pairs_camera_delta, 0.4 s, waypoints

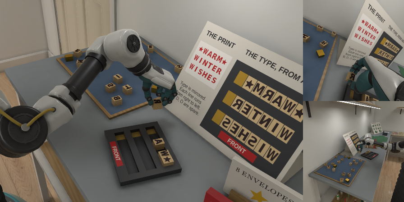R 17 -1 926, -6 79 61, 97 -9 22, 22, tips 15 28 124, 23 66 125, 6 66 125, -10 43 56, -22 42 51. Base. Camera 635, 6 -80 -60

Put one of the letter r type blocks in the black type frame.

position x=-1 y=-1 z=-1 grip=-15 thumb thumb_x=+2 thumb_y=+14 thumb_z=-3 index index_x=-1 index_y=-7 index_z=-2 middle middle_x=+0 middle_y=-7 middle_z=-2 ring ring_x=+0 ring_y=+0 ring_z=+0 little little_x=+1 little_y=+0 little_z=+0 | base forward=-21 left=-8 turn_left=-6.5
